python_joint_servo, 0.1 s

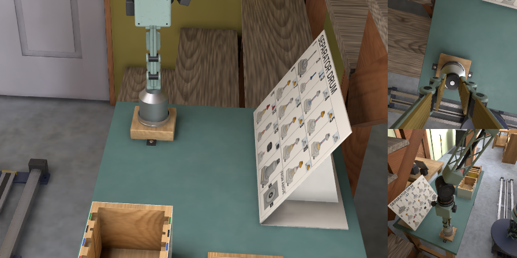R joints -37 45 102 0 33 32, 657 477 159, 0 0 -100, 9 -100 0, 30. Torso joints 145. Camera 783 -827 971, -1 80 -60, 100 4 3
arm.servo_j([-0.651, 0.779, 1.775, -0.002, 0.585, 0.563])
arm.gripper.move(0.030)
torso.move(0.145)

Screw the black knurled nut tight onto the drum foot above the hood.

arm.servo_j([-0.653, 0.777, 1.776, -0.004, 0.586, 0.920])
arm.gripper.move(0.000)
